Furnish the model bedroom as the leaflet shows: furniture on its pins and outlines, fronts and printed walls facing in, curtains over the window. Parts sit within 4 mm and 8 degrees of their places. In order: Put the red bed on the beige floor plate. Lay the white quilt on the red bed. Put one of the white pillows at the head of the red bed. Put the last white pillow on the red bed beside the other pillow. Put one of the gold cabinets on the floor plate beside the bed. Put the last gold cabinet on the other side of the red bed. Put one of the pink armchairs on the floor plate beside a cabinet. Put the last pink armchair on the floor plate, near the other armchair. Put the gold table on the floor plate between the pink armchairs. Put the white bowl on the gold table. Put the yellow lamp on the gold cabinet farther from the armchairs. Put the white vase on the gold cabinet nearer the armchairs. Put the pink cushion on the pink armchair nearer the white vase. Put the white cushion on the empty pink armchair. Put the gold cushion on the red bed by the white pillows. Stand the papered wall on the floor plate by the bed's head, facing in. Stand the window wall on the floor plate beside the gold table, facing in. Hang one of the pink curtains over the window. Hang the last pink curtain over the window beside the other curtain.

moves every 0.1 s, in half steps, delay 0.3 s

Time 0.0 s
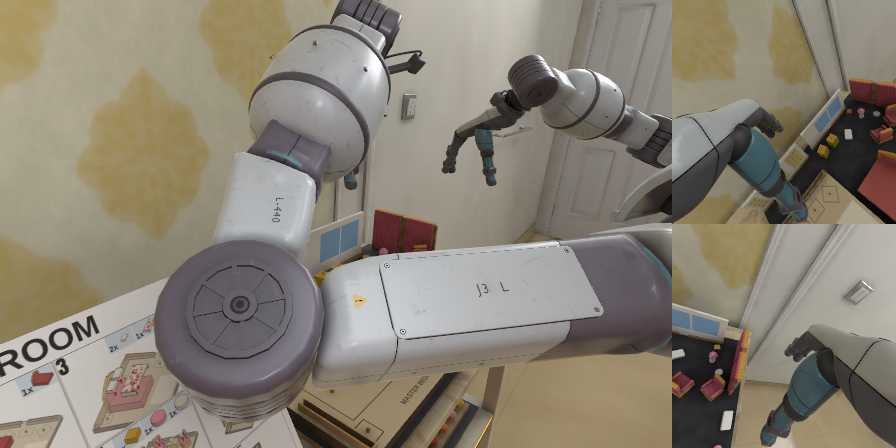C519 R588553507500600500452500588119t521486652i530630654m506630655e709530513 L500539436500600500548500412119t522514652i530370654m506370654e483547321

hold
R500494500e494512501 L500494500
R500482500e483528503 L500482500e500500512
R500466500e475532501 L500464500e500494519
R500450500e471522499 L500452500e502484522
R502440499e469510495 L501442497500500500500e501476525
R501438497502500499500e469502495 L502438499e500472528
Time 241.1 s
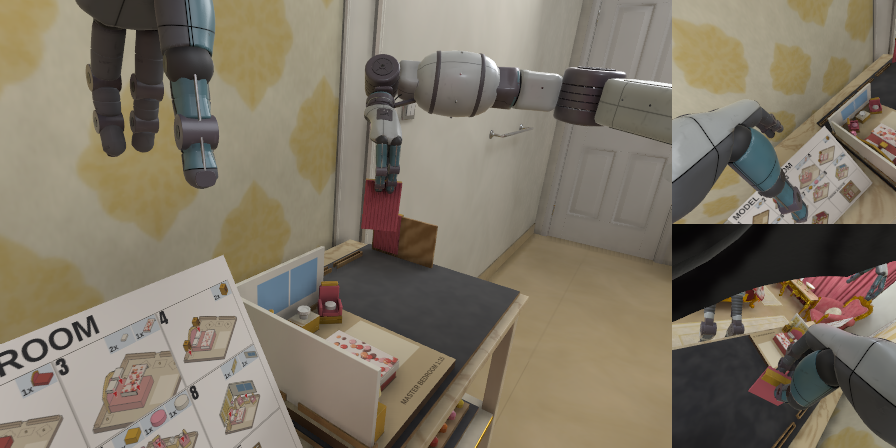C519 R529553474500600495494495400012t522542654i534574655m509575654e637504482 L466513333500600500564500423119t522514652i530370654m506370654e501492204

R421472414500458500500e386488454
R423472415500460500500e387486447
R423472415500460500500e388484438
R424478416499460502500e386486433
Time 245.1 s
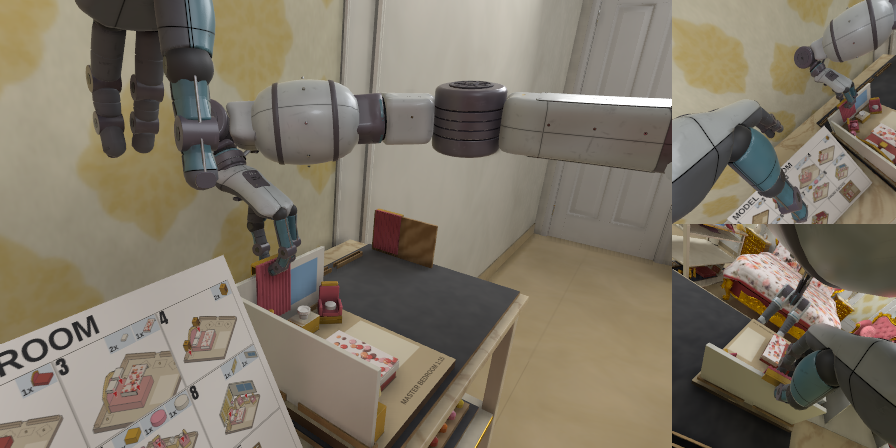C519 R476577418506600496578493437012t522542654i533574654m509575654e558514433 L466513333500600500564500423119t522514652i530370654m506370654e501492204

R501510498504500500500
R501510498504500500500
R501510498503500499500
R500510500
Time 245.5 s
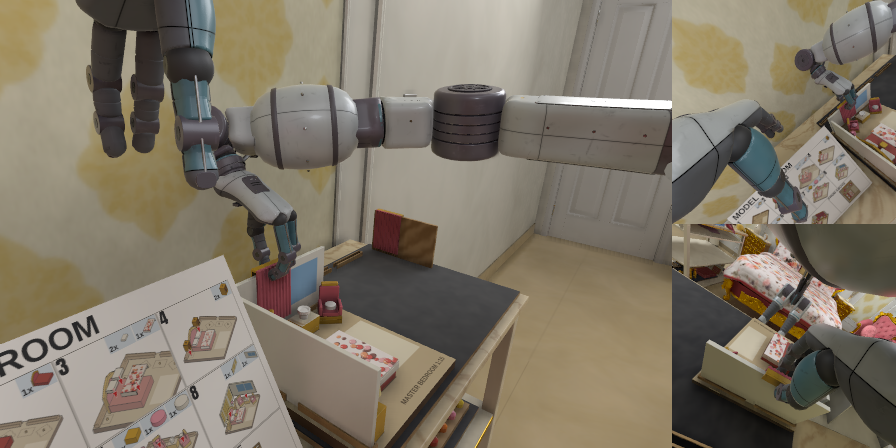C519 R476579418506600497578493437012t522542654i533574654m509575654e557515433 L466513333500600500564500423119t522514652i530370654m506370654e501492204

hold
R500504500
R500500500
hold
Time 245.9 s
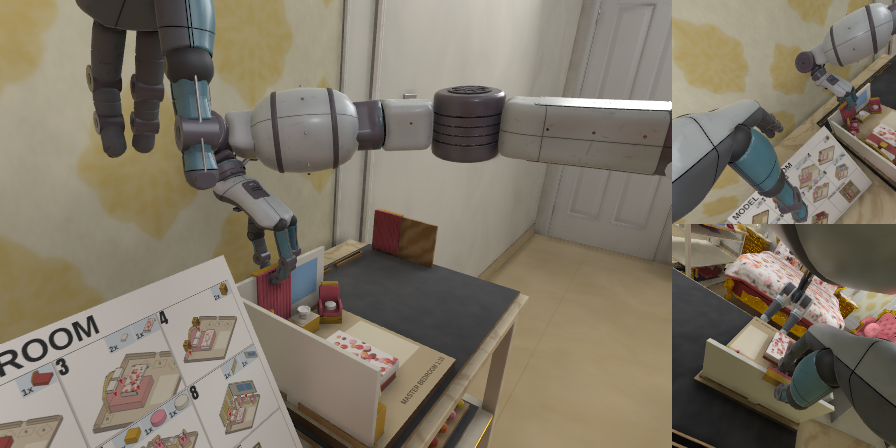C519 R476581418506600499578494437012t522542654i533574654m509575654e557516433 L466513333500600500564500423119t522514652i530370654m506370654e501492204

hold
hold
hold
hold
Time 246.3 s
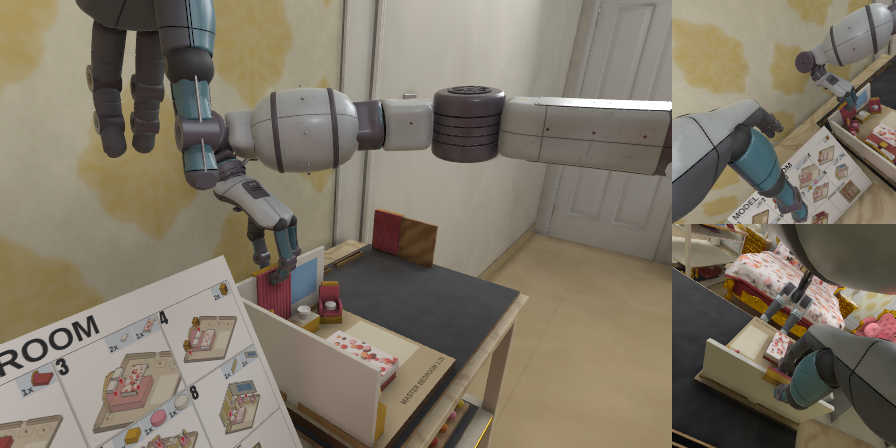C519 R476581418506600499578494437012t522542654i533574654m509575654e557516433 L466513333500600500564500423119t522514652i530370654m506370654e501492204

Rt501509498i500494499m500496499
Rt500501500i500499500m500499500
Rt500499500i500501500m500501500
hold
Rt500500499i500501500m500501500
Rt500499500i500501500m500501500
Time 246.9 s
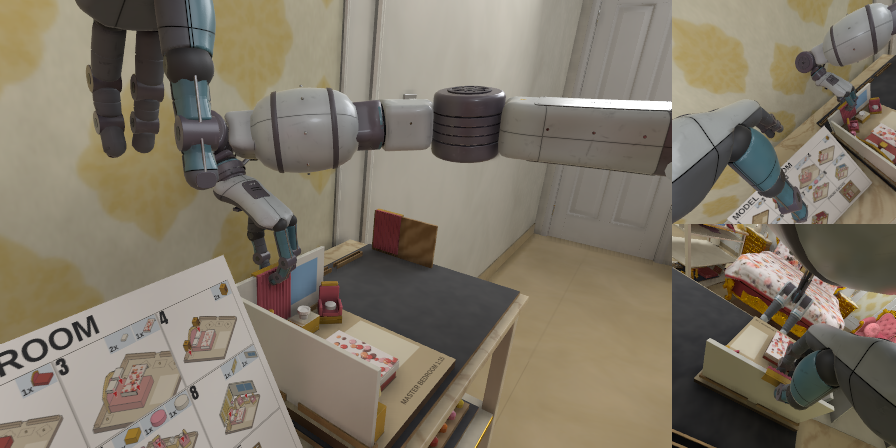C519 R476581418506600499578494437014t522541654i534575655m509575654e557516433 L466513333500600500564500423119t522514652i530370654m506370654e501492204

Rt500496500i499505500m500505500
Rt500493500i500506500m500506500
Rt500495500i500504500m500504500
Rt500498500i501501500m500501500
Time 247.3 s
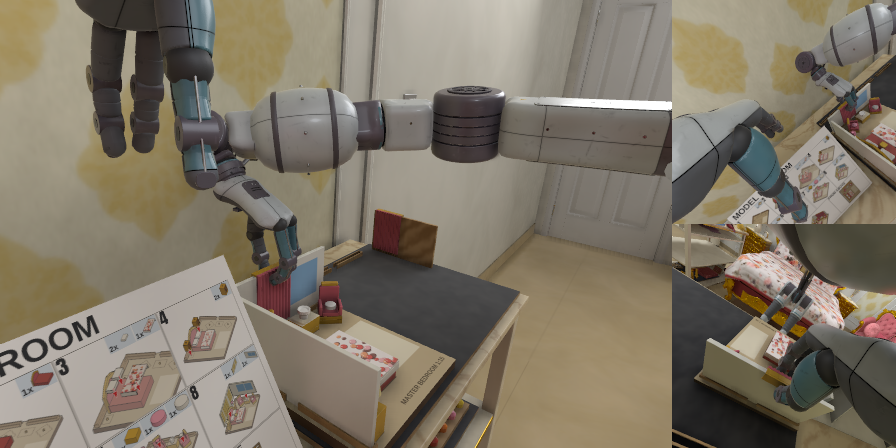C519 R476581418506600499578494437017t521540654i533577655m509577654e557516433 L466513333500600500564500423119t522514652i530370654m506370654e501492204

R500488500m500499500
R502466501i500499500
R507442509500504500500
R515430525500512500500
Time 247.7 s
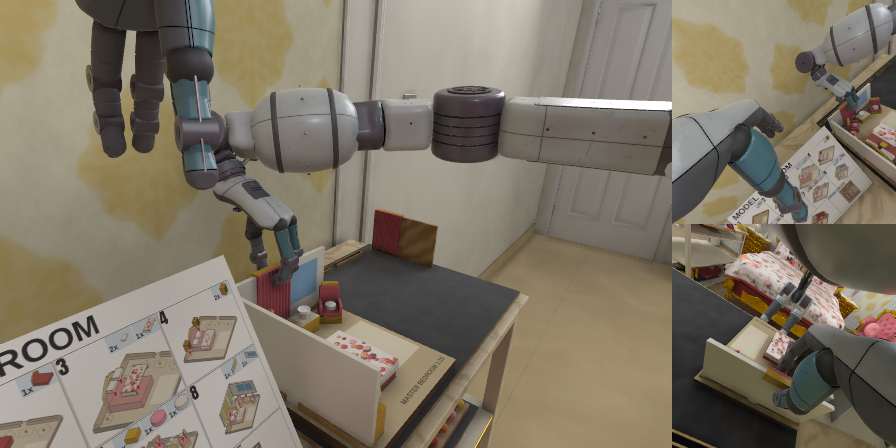C519 R476581418506600499578494437027t521534654i534581655m509582654e557516433 L466513333500600500564500423119t522514652i530370654m506370654e501492204

R529434545500520500500t500498500i500502500m500502500e538462550
R540448566500526500500i500503500m500503500e561466566
R550464581499532502500e570476578
R555478588497536501500e578494581
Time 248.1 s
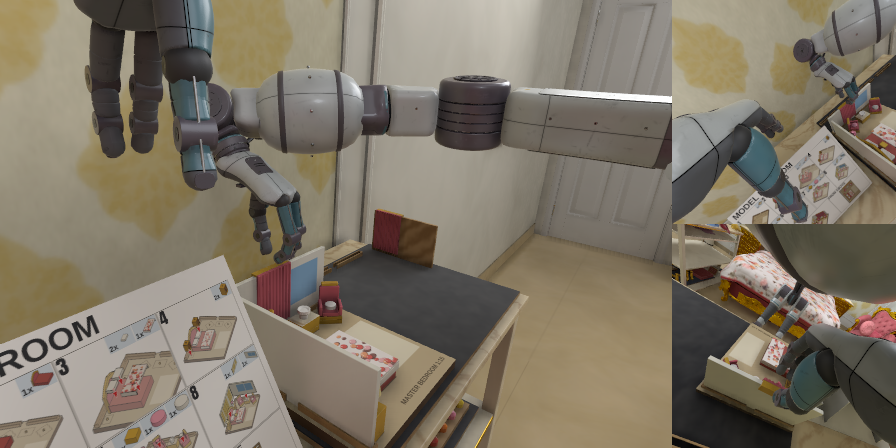C519 R478569421506600499574495433026t521535654i533581655m509581654e560512436 L466513332500600501564500423119t522514652i530370654m506370654e501492204

R559486593497538501500e583496579
R561494597500540500500e588500575
R562498599500540500500e594502569
R563502598499542502500e596504566
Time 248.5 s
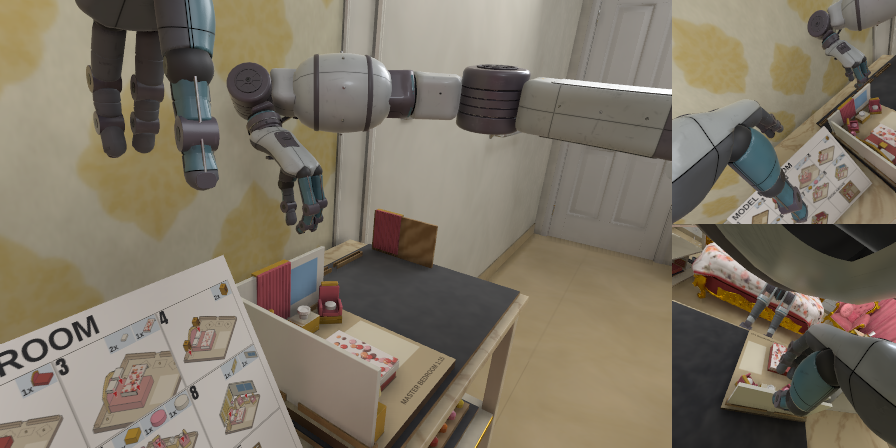C519 R488562437505600498558495418030t521533654i533584655m509584654e573506451 L466513333500600501564500423119t522514652i530370654m506370654e501492204

R565502599499542502500e594504560
R564500600499542502500e590502553
R564502600499540502500e589504546
R562502599499540502500e586500539
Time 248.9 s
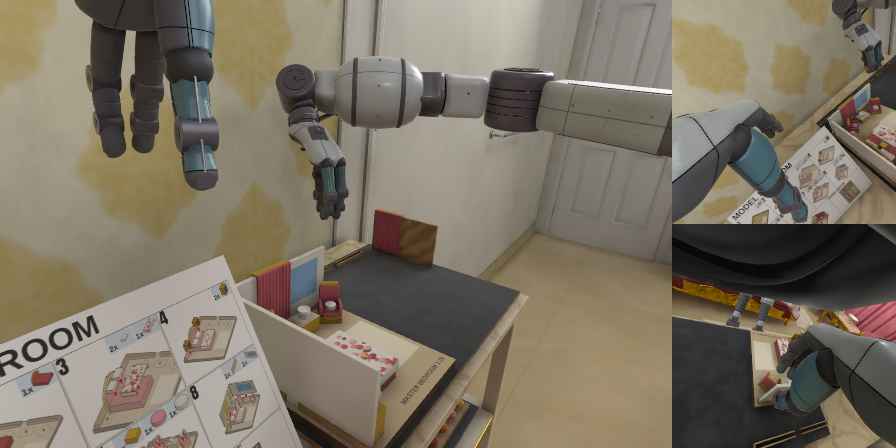C519 R500562456503600497532496405031t521533654i533584655m509584654e592506465 L466513333500600501564500423119t522514652i530370654m506370654e501492204

R563504598500542500500e586504535
R563502598500542500500e582500530
R565504599500540500500e581502524
R564502600501540503500e580502522
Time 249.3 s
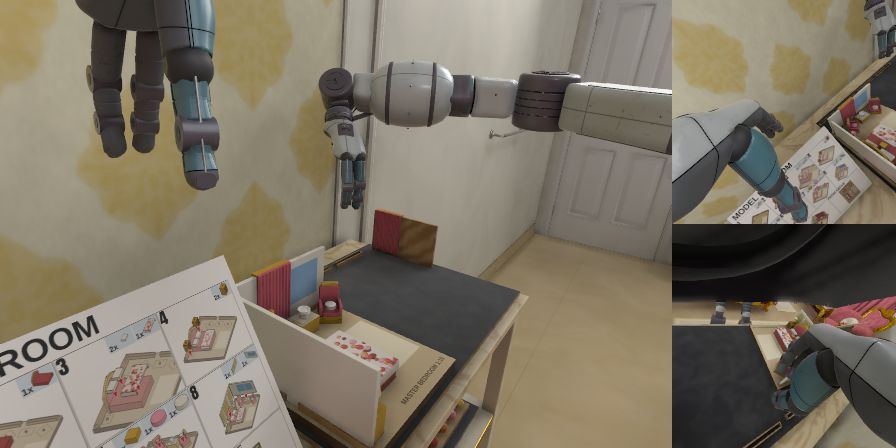C519 R513562477502600495503495400031t521533654i533584655m509584654e610507475 L466513333500600501564500423119t522514652i530370654m506370654e501492204

R563504598501540503500e577508520
R561510594502540501500e570508516
R558514590502538501500e566508511
R554520585502536501500e555508509
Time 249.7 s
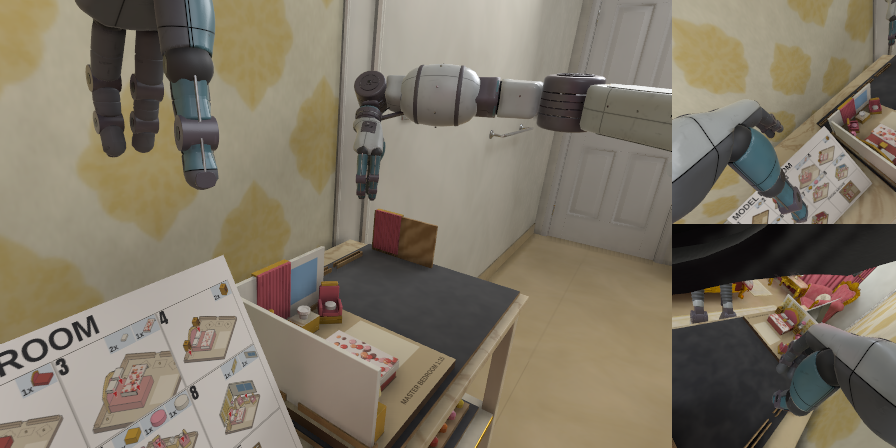C519 R526563497500600495475495403031t521533654i533584655m509584654e626507480 L466513333500600501564500423119t522514652i530370654m506370654e501492203

R551532579500534500500e544516508
R544548568500528500500e537522503
R534556553502522501500
R520560533502514501500
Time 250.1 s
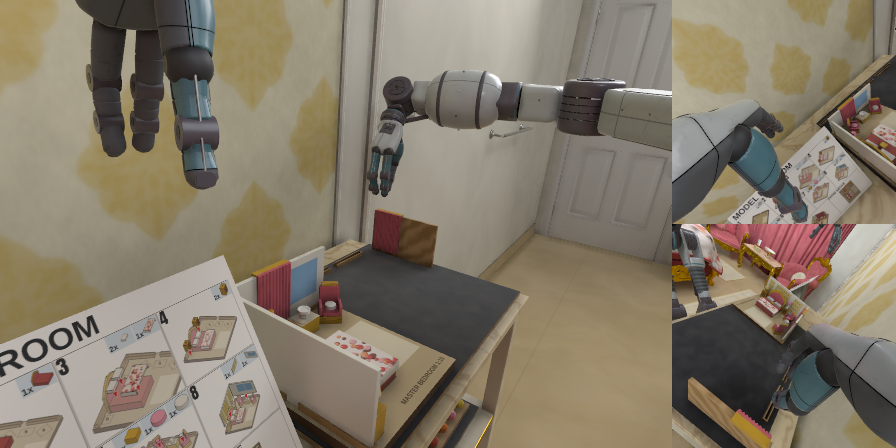C519 R537566515498600496450495413031t521533654i533584655m509584654e639509483 L466513333500600501564500423119t522514652i530370654m506370654e501492204

R511550516
R503528506
hold
hold
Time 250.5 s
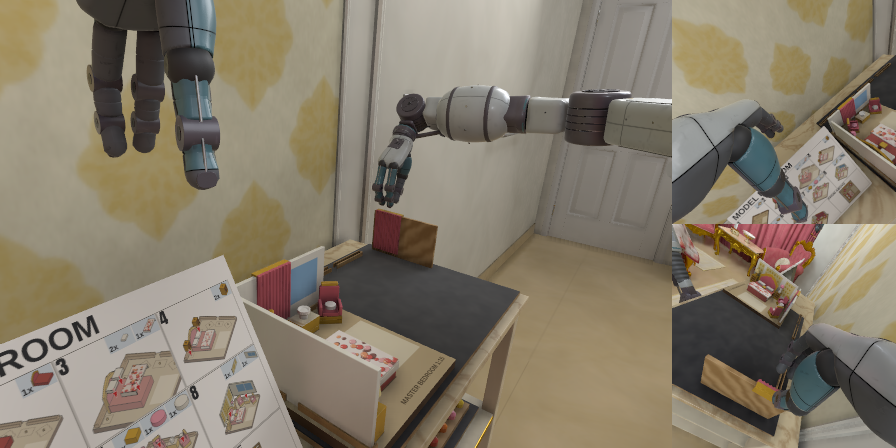C519 R543577524497600496439495421031t521533654i533584655m509584654e645514483 L466513333500600500564500423119t522514652i530370654m506370654e501492204

hold
hold
hold
R500516500500502500500
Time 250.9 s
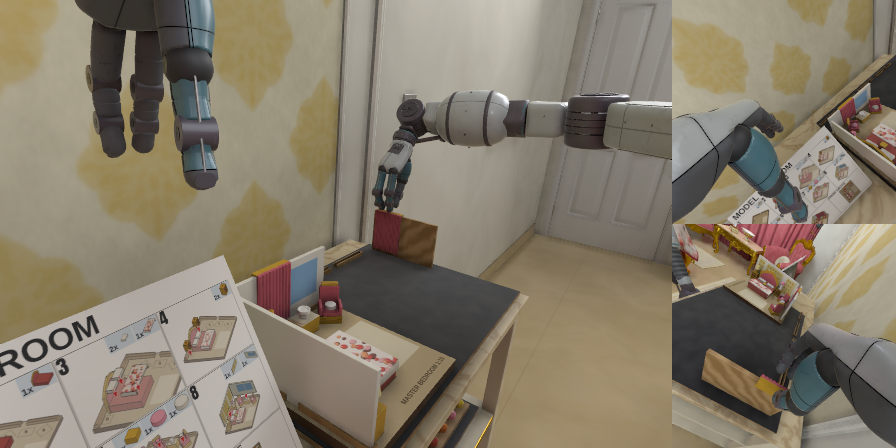C519 R543579525497600496439495421031t521533654i533584655m509584654e645516483 L466513333500600500564500423119t522514652i530370654m506370654e501492204

R503532499498504499500
R503544499e501514498
R501538503
R500524500
hold
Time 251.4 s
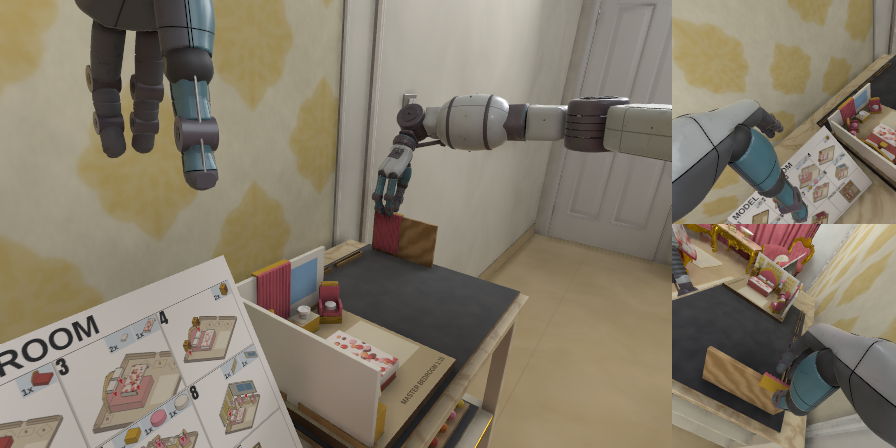C519 R544584524498600496437495422031t521533654i533584655m509584654e645518483 L466513333500600500564500423119t522514652i530370654m506370654e501492204

hold
Rt500504500i500498500m500498500
Rt500507500i500494500m500495500
hold
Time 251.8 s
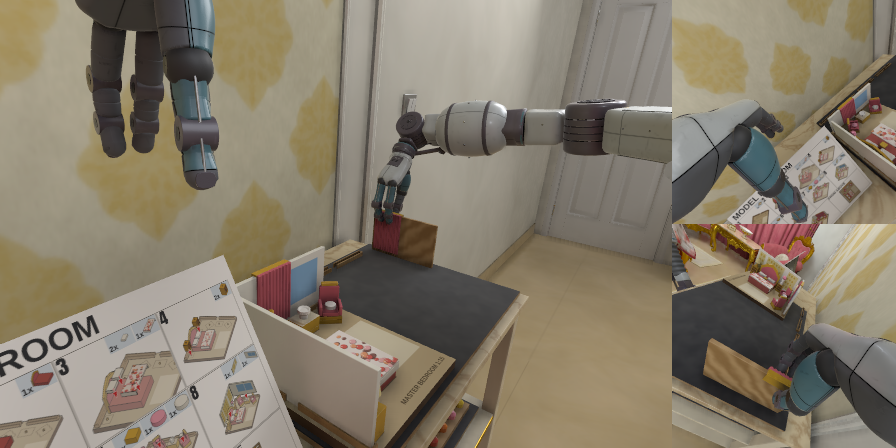C519 R544588525498600496437495422031t521533654i533584655m509584654e644520483 L466513333500600500564500423119t522514652i530370654m506370654e501492204

Rt500506500i500494500m500495500
Rt500506500i500494500m500495500
Rt500506500i500494500m500495500
Rt500500499i500496500m500495500
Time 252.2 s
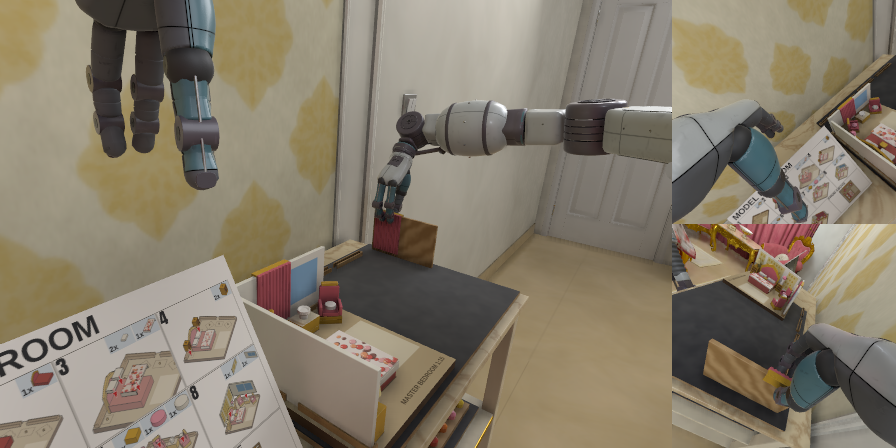C519 R544588525498600496437495422020t521539654i533578655m509579654e644519483 L466513333500600500564500423119t522514652i530370654m506370654e501492204

Rt500505498i500497499m500499499
Rt501512496i499494498m500497498
Rt502520494i499493497m500495497
Rt502520494i498491497m500493497
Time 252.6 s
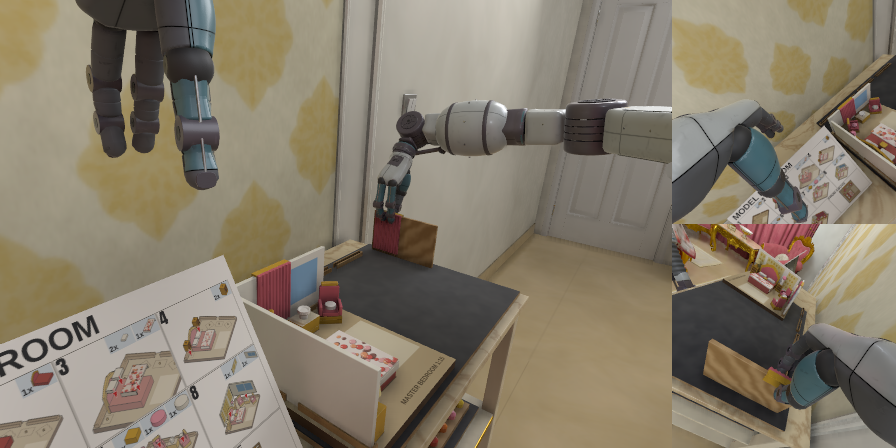C519 R544587525498600496437495422015t521540654i534574655m509575655e644519483 L466513333500600500564500423119t522514652i530370654m506370654e501492204

hold
hold
hold
hold
R498498499
